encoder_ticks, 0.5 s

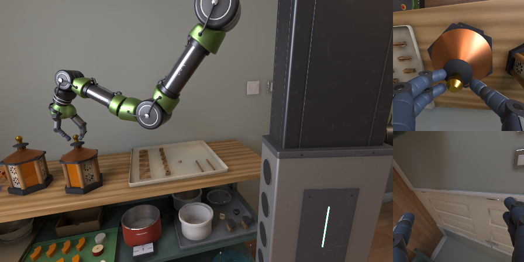R joints 6 -15 138 0 -105 0, 476 -258 247, 84 -8 -54, 53 -5 84, 126, tips 0 -75 146, 12 74 147, -12 74 147. L joints 76 31 85 -4 -81 -158, 246 806 229, 17 -9 -98, -9 99 -11, 33, tips 0 25 145, 12 -26 146, -12 -25 147. Torso joints 751. Base. Camera -594 288 487, 96 1 -29, 0 -100 -3
2113,1875,3620,2050,850,2048,126,0,-75,146,12,74,147,-12,74,147,2913,2401,3014,2005,1123,255,33,0,25,145,12,-26,146,-12,-25,147,751,0,0,2048

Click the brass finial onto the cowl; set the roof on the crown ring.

2113,1875,3621,2050,850,2048,126,0,-75,146,12,74,147,-12,74,147,2913,2435,3070,2005,1033,249,70,0,44,145,12,-43,147,-12,-43,147,751,0,0,2048
